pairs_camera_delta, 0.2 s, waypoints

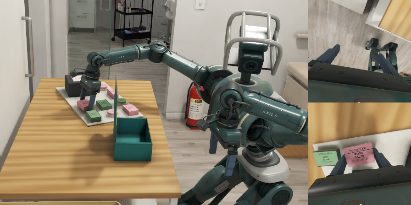R -308 5 1760, -24 93 29, -56 -37 74, 74. L 196 172 1150, -8 91 41, -23 -41 88, 110. Base. Camera 1639, 8 -91 -40

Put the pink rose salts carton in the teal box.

R: position x=+19 y=-23 z=-19 rotation rx=-0.2 ry=+1.8 rz=+0.8 grip=-2 | L: position x=+0 y=+0 z=+0 | base forward=+0 left=+0 turn_left=+0.0
